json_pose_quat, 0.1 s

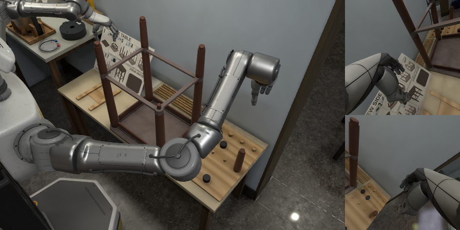R 751 -465 490, 1 0 -100, 94 34 1, 51, tips 13 17 134, 25 85 136, 7 85 136, -11 85 131. L 625 379 353, 0 0 -100, -88 48 0, 65, tips 12 -10 134, 25 -91 135, 7 -91 135, -12 -92 131. Base. Camera 37 -851 1218, 43 52 -74, 76 -65 0
{"right": {"position": [0.751, -0.465, 0.490], "rotation": [0.004, 0.575, 0.818, 0.004], "gripper": 0.051, "thumb": [0.013, 0.017, 0.134], "index": [0.025, 0.085, 0.136], "middle": [0.007, 0.085, 0.136], "ring": [-0.011, 0.085, 0.131]}, "left": {"position": [0.625, 0.379, 0.353], "rotation": [0.000, 0.509, -0.861, 0.002], "gripper": 0.065, "thumb": [0.012, -0.010, 0.134], "index": [0.025, -0.091, 0.135], "middle": [0.007, -0.091, 0.135], "ring": [-0.012, -0.092, 0.131]}, "base": [0.000, 0.000, 0.000]}

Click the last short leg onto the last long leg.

{"right": {"position": [0.750, -0.473, 0.421], "rotation": [0.004, 0.613, 0.790, 0.001], "index": [0.024, 0.085, 0.136]}}
